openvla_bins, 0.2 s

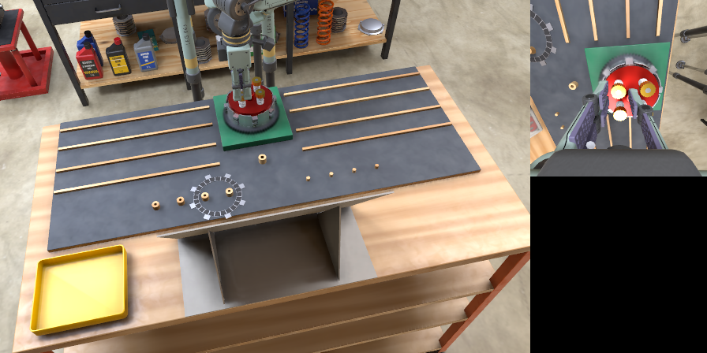R -60 -224 1150, 3 61 79, -13 -78 61, 31. Base. Camera 926, -3 -61 -79

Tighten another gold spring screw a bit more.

129 132 133 128 128 128 65 128 128 128
